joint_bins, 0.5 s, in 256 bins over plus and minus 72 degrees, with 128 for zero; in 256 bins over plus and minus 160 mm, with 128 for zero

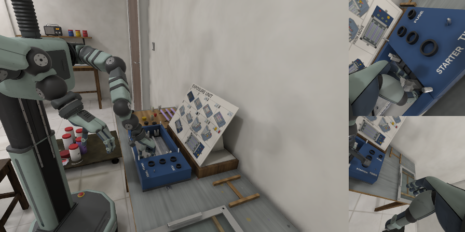R joints 138 56 37 135 52 24 -23, 443 -251 1058, 0 0 -100, 100 1 0, 81, tips 13 -8 104, 18 87 105, 3 87 105, -11 87 102. L joints 87 -18 45 57 62 3 21, 514 -15 847, -20 -5 -98, -85 -49 20, 18, tips 13 -18 104, 12 -60 105, 6 -37 53, -8 -36 47. Torso joints 836. Base. Camera 741 -670 1376, -14 90 -42, 98 17 4

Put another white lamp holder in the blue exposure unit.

128 128 128 128 128 128 128 255 128 128 128 128 128 128 128 128 128 128 128 128 131 130 135 139 137 143 136 66 128 127 128 128 128 128 128 128 129 128 128 129 128 128 128 128
